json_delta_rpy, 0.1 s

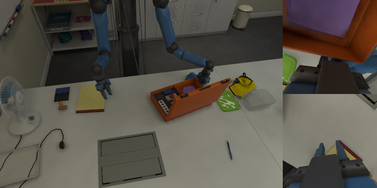R 487 -235 150, 18 19 -97, 71 -71 0, 39. L 384 521 14, -2 -10 -100, -94 -34 5, 16. Base. Camera 1445 -151 1182, -67 11 -74, 17 99 0

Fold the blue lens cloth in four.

{}
